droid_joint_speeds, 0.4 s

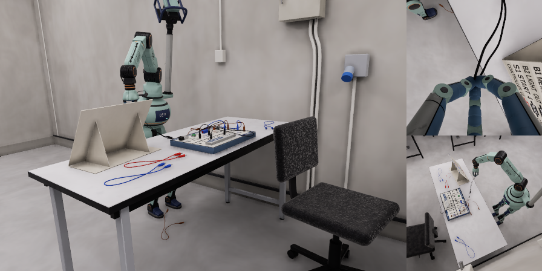R joints 55 43 83 8 51 -5, 319 -477 906, 0 1 -100, 58 -82 -1, 0, tips 0 -5 148, 7 4 147, -6 5 147. Torso joints 277. Base. Camera 1717 -1517 1174, -62 75 -23, 77 63 -3

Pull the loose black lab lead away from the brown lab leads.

[-0.20, 0.17, -0.10, -0.01, -0.09, 0.20, 1.00, 0.000, 0.000, 0.000, 0.000, 0.000, 0.000, 0.000, 0.000, 0.000, 0.000, 0.000, 0.000, 0.000]
